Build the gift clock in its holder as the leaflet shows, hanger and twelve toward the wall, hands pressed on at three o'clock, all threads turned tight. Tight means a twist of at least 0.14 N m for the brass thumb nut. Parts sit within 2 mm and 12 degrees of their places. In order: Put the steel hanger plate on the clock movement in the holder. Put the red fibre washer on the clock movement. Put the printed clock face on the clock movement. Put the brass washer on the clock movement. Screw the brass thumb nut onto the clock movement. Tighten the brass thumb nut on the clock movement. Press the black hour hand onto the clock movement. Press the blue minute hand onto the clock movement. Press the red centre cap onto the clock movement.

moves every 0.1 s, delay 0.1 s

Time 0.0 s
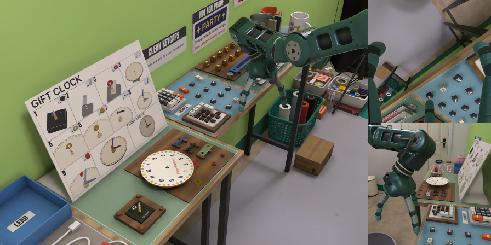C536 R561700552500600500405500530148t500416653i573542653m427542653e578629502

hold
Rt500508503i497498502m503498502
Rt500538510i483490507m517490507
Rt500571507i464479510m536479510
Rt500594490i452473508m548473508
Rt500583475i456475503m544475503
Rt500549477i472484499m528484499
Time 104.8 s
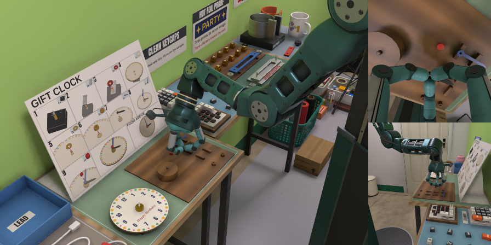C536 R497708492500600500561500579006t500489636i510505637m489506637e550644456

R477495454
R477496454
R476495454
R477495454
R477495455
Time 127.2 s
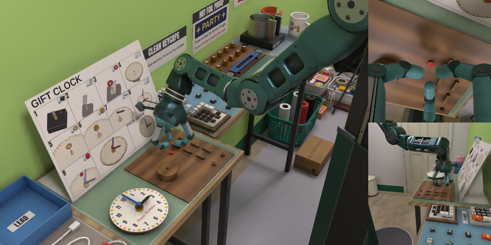C536 R490707500500600499573500569021t500481636i516509637m484509637e544638463

hold
R500500500
R500501500
R500507500
R499514500
R499516500
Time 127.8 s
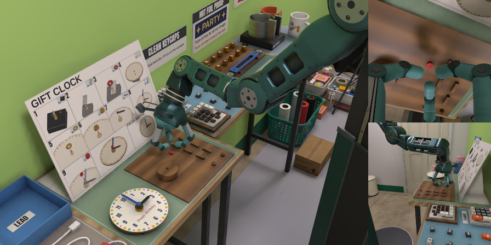C536 R490709500500600500573500568021t500481636i516509637m484509637e544638463

R499515500
R500512500
R500508500
hold
hold
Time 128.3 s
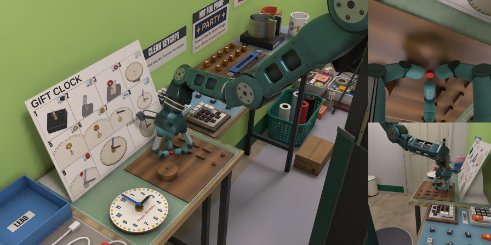C536 R489716500500600500573500569021t500481636i516509637m484509637e542636465

hold
Rt500505500i495497500m505497500
hold
Rt500505500
Rt500504500i495497500m505497500
Rt500504500i495497500m505497500
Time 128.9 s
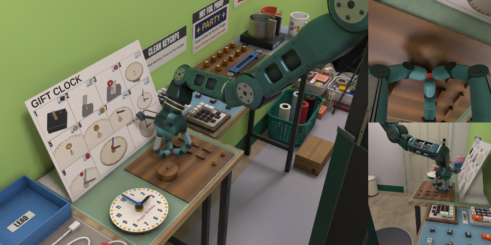C536 R489716500500600500573500569010t500486636i512507637m489507637e542636465

Rt500504500i495497500m505497500
Rt500500499i498499498m501499498
Rt500505495i492495492m508495492
Rt500511491i485492486m515492486
Rt500514489i482489483m519489483
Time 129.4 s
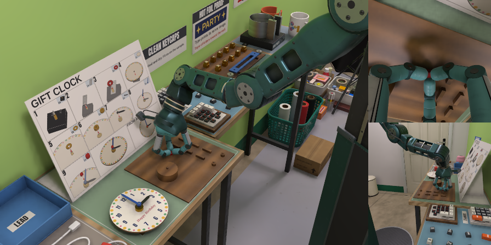C536 R489716500500600500573500568006t500487637i510506637m490506637e542636465

R500498500
R500495500
R500491500
R500488500
R500481499
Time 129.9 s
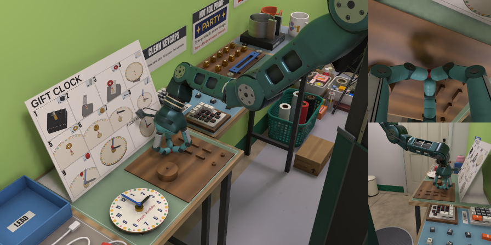C536 R489713500500600500573500569006t500488637i510506637m490506637e543636464

R500473498
R497470488
R491474472
R487482458
R485492451
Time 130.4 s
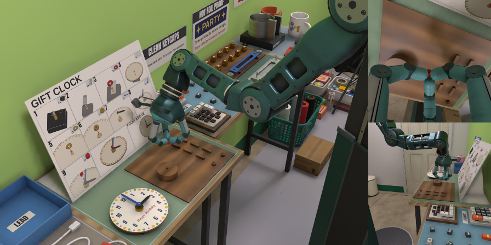C536 R487700493500600500573500568006t500488637i510506637m490505637e545641458

R484499449
R484501449
R484500449
R484500449
R484501450
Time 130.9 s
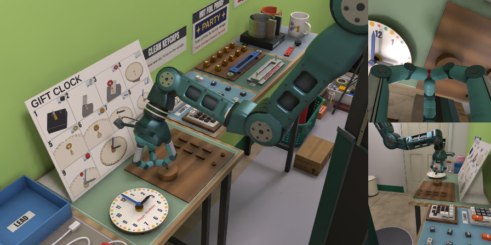C536 R478699466500600500573500568006t500488637i510506637m490505637e547646444

R485503450
R487504457
R490505467
R493504478
R496503487
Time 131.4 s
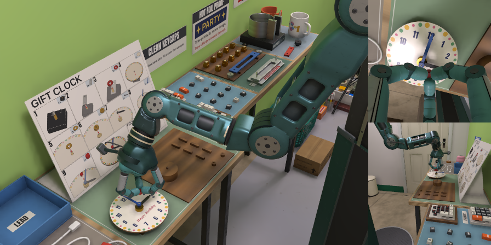C536 R471700443500600500573500568006t500488637i510506637m490505637e546648435

R498502493
hold
hold
hold
R500506501
R500511502
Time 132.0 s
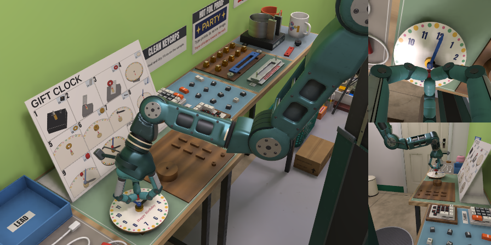C536 R470701441500600500573500568006t500488637i510506637m490505637e546648434

R500509501
R500504501
R500503500
R501504500
Rm518489482
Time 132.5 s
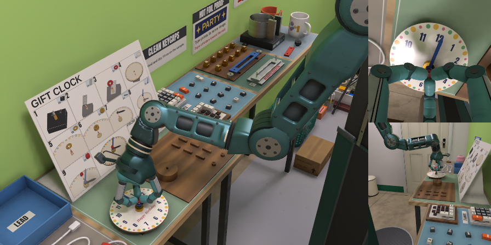C536 R470705441500600500573500568006t500488637i510506637m490505637e546648434

R500501500
hold
hold
R500505500
R500510500
R500514500
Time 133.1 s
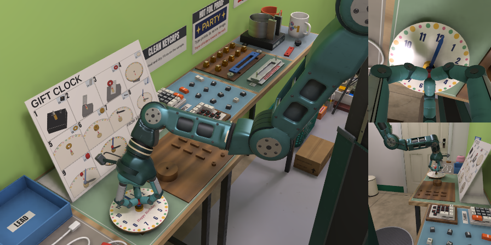C536 R470706441500600500573500568006t500488637i510506637m490506637e546648434

R500516500
R500516500
hold
R500510500
R500505500
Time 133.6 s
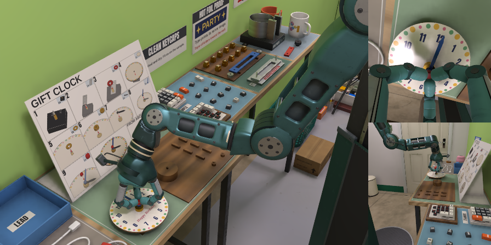C536 R470706441498600500573501568007t500487635i510506636m490506635e546647434

R500501500
R500498500
R500497500
R500497500
hold
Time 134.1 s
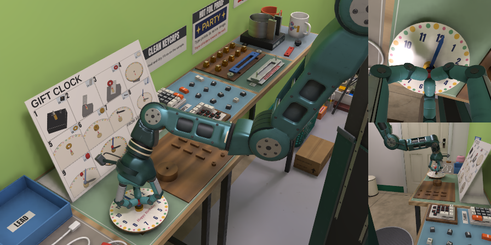C536 R470706441500600500573500568006t500488636i510506637m490506637e546648434

hold
hold
R499501500
R500502500t500511493i485492488m515491488
Rt500504497i495497496m505497496
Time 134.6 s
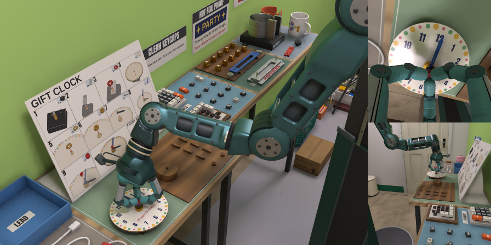C536 R470706441500600500573500568006t500488636i510506637m490506637e546648434

Rt500499500i501500500m499500500
Rt500498500i501501500
Rt500497500i502501500m498501500
Rt500497500i503502500m497502500
Rt500497500i505503500m495503500
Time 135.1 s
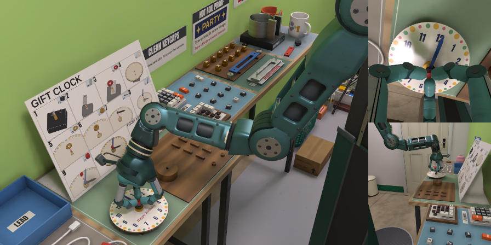C536 R470706441500600500573500568010t500485637i511506637m489506637e546648434

R500500500
hold
hold
hold
R500496500
R500492500
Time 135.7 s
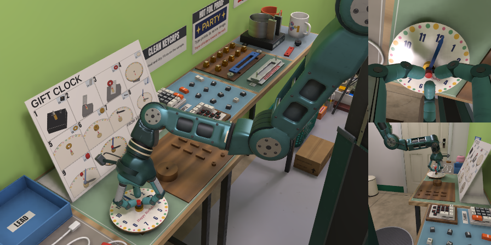C536 R470706441500600500573500568018t500483637i515509637m485509637e546648434

R500488500
R501484500t500497500i502501500m498501500
R502476500t500492500i507504500m494504500
R504469499t500486501i511506499m489506499
R506465499t500485504i514508505m485508505
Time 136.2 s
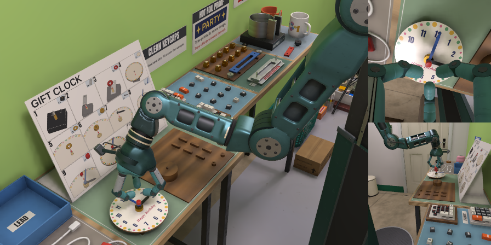C536 R471696441500600500573500568026t500478637i519511637m482511637e546648434

R508465499t500486508i513507508m487508508
R507472499t500492506
R505481499
R502490499
hold
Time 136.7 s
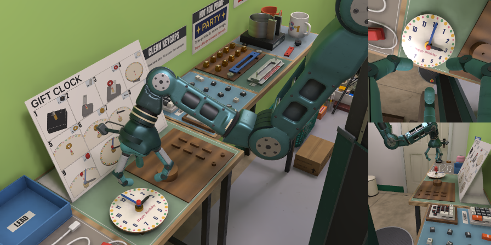C536 R474682441500600500573500568059t500462644i533519645m467519644e546648434

hold
hold
hold
Rt500499501
hold
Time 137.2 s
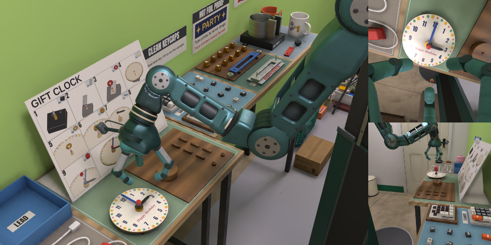C536 R474682441500600500573500568059t500462644i533519645m467519644e545647435

hold
hold
hold
hold
hold
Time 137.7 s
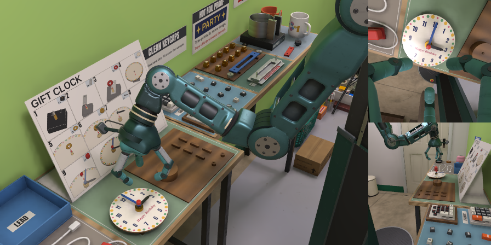C536 R474682441500600500573500568060t500461645i533519645m467519644e545647435

done
